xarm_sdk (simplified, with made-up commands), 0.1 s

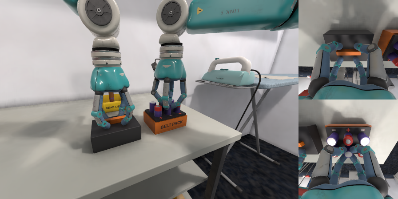R 472 -21 73, 0 0 -100, -26 -97 0, 14, tips 0 -13 120, 14 0 120, 0 14 120, -13 0 120. L 406 118 55, -1 -1 -100, 97 -26 -1, 42, tips 0 28 123, 27 0 123, 0 -27 123, -27 0 123. Base. Head 5 18. Camera 171 8 185, 95 8 -31, 9 -100 0
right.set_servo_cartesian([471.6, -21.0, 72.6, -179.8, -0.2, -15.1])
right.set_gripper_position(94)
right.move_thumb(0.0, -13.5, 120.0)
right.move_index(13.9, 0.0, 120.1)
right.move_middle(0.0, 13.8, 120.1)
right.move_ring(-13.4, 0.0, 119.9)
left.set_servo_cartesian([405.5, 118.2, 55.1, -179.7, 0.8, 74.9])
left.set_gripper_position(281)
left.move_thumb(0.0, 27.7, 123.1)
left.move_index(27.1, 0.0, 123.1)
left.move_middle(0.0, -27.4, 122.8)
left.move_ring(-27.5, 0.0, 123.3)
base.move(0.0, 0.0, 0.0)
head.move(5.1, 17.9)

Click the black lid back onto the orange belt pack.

right.set_servo_cartesian([472.5, -21.0, 74.1, -179.8, -0.2, -15.1])
right.set_gripper_position(2)
right.move_thumb(0.0, -0.5, 113.0)
right.move_index(-7.1, 1.0, 107.1)
right.move_middle(0.0, -7.2, 107.1)
right.move_ring(6.6, 1.0, 108.0)
left.set_servo_cartesian([405.6, 118.2, 55.2, -179.7, 0.8, 74.9])
left.set_gripper_position(219)
left.move_thumb(0.0, 19.7, 123.1)
left.move_index(19.1, 0.0, 123.1)
left.move_middle(0.0, -19.4, 122.8)
left.move_ring(-18.5, 0.0, 123.3)
